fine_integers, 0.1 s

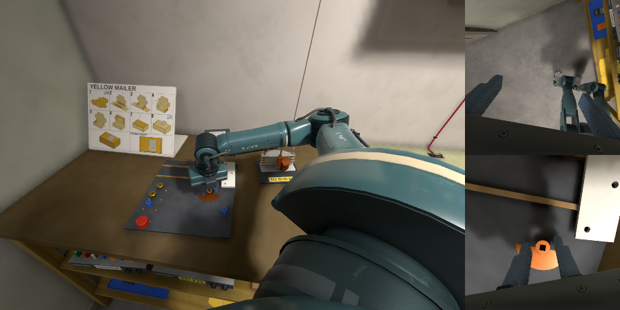R 434 -330 27, 18 -11 -98, -50 -87 0, 32. L 402 421 359, 0 0 -100, 0 -100 0, 110. Base. Head -48 37. Camera 87 -65 500, 53 -59 -60, -74 -67 0
43395,-33045,2730,29656,-7955,3089,3243,40241,42055,35861,31415,-2,-4,11000,0,0,0,-8383,6447

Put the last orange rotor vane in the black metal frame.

43396,-33048,2725,29657,-7961,3092,900,40238,42051,35864,31415,-3,-6,11000,4,5,5,-8379,6447
